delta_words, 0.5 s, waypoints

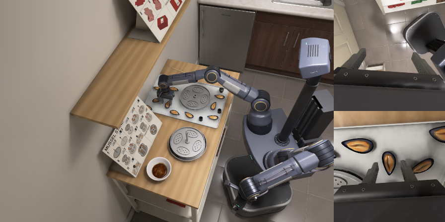R -141 1453 1120, 0 100 0, -95 0 32, 52. L 228 1322 381, -7 100 5, 57 0 82, 110. Base. Camera 1503, -8 81 58, 100 10 0

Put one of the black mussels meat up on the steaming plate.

R right 1 down 29 B500500500
